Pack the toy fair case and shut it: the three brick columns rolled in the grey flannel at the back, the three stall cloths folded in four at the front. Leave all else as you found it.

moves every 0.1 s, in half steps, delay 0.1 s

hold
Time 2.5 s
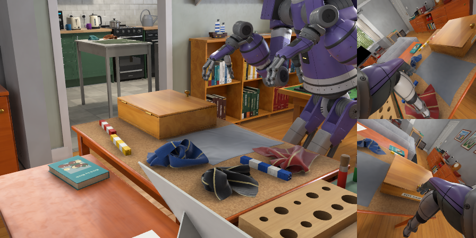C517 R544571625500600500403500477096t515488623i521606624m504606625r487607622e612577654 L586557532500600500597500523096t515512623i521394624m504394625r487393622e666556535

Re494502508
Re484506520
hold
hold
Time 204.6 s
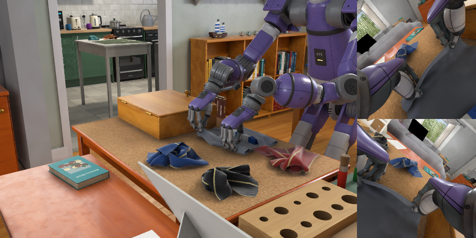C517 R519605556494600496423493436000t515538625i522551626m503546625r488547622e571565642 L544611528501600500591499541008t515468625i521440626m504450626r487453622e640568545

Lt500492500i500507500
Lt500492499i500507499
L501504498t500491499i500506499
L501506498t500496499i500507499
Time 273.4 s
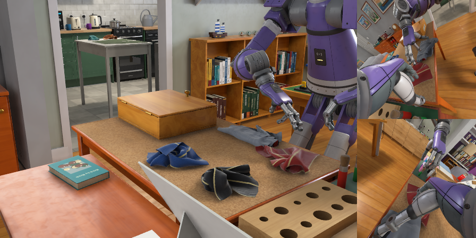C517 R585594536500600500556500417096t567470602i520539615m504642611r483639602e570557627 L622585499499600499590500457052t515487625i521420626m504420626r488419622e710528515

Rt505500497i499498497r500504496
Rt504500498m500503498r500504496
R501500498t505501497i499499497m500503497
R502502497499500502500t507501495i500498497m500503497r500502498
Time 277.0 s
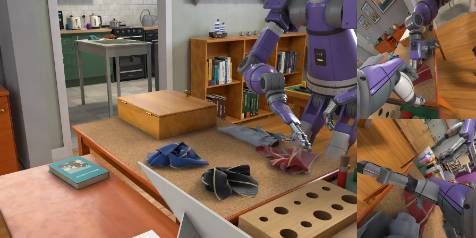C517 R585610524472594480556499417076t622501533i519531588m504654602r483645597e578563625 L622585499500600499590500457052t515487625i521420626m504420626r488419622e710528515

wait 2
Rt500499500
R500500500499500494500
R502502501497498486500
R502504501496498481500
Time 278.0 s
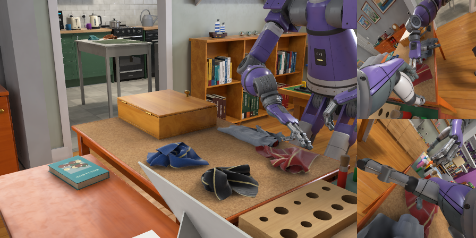C517 R587611524490597477556486419074t623503533i519531588m504654602r483645597e578563627 L622585500499600499590500457052t515487625i521420626m504420626r488419622e710528515

R502504501495496475500
R503504499494498477500
R502508501496498478500
R503508499497498479500
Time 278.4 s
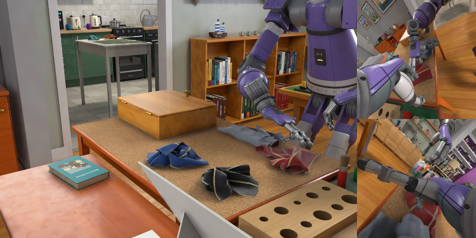C517 R587612524507596473555474421074t623503533i519531588m504654602r483645597e579564627 L622585500499600499590500457052t515487625i521420626m504420626r488419622e710528515

R502510501498498482500
R502510501498498489500
R499512502497498493500
R500512500
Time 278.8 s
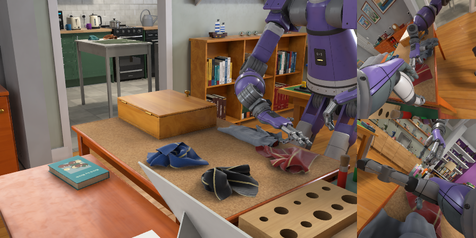C517 R588614524517594472553467422074t623503533i519531588m504654602r483645597e580564625 L622585499500600499590500457052t515487625i521420626m504420626r488419622e710528515

R499512502501500498500
R500510500
R499512502e496498499
R500510500e493496500
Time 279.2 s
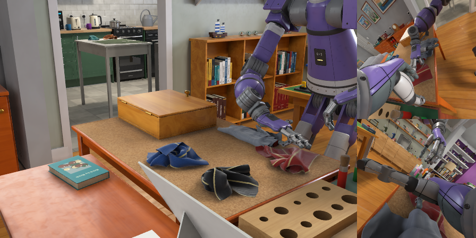C517 R588616524519594472553466422074t623503533i519531588m504654602r483645597e581564625 L622585499500600499590500457052t515487625i521420626m504420626r488419622e710528515

hold
hold
hold
R499502502
R498502503
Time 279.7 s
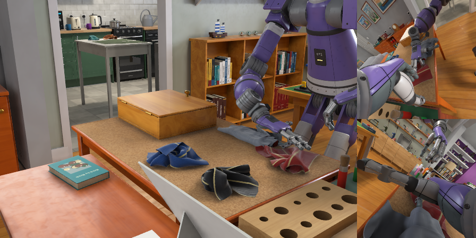C517 R588617524519594472553466422074t623503533i519531588m504654602r483645597e580563625 L622585499500600499590500457052t515487625i521420626m504420626r488419622e710528515

R497504508498500499500
R496502509
R495502511
R493500510
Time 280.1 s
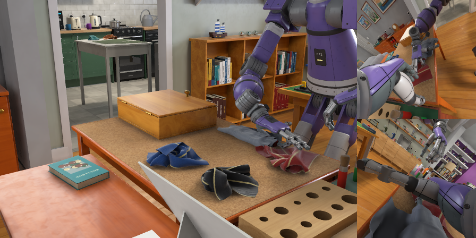C517 R587618526519594471553465422074t623503533i519531588m504654602r483645597e579564627 L622585500499600499590500457052t515487625i521420626m504420626r488419622e710528515

R493502510
R493500510
R493500510
R493500510
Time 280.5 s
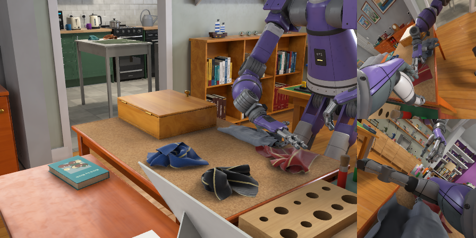C517 R586618528519594471553465422074t623503533i519531588m504654602r483645597e579565629 L622585499499600499590500457052t515487625i521420626m504420626r488419622e710528515

R493500510
R493500510
R494500508
R496500507
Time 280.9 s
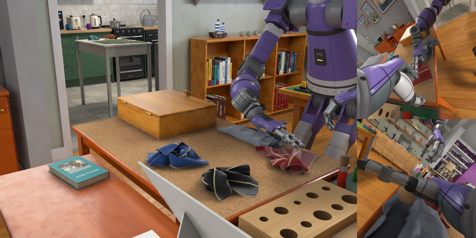C517 R585618530519594471553465422074t623503533i519531588m504654602r483645597e578565630 L622585500499600499590500457052t515487625i521420626m504420626r488419622e710528515

hold
hold
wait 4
R502500501
hold
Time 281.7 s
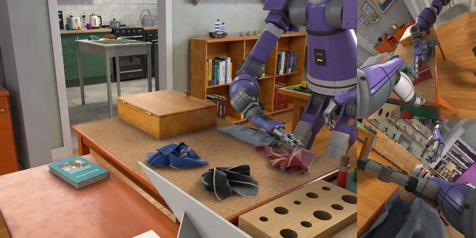C517 R584618531519594471553465422074t623503533i519531588m504654602r483645597e578565631 L622585500499600499590500457052t515487625i521420626m504420626r488419622e710528515

hold
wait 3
R497500501
R496500502
R495500504501500498500
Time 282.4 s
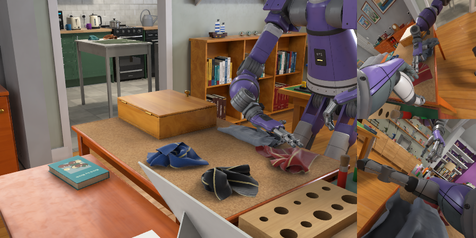C517 R584618531519594471553466422074t623503533i519531588m504654602r483645597e578565631 L622585499499600499590500457052t515487625i521420626m504420626r488419622e710528515

R497500505
hold
hold
R500500500
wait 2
R503500495
